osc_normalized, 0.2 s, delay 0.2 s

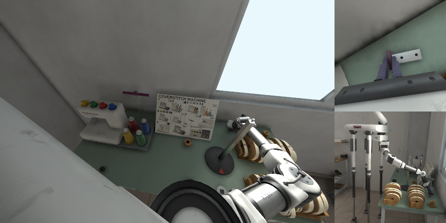R 924 -152 769, 48 3 -88, 3 -100 -2, 11. Base. Head 29 46. Camera 241 39 1479, 61 33 -72, 48 -88 0

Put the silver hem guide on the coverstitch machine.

[-0.014, 0.014, 0.291, 0.004, -0.002, 0.031, 1.00, 0.000, 0.000, 0.000, 0.000, 0.000]
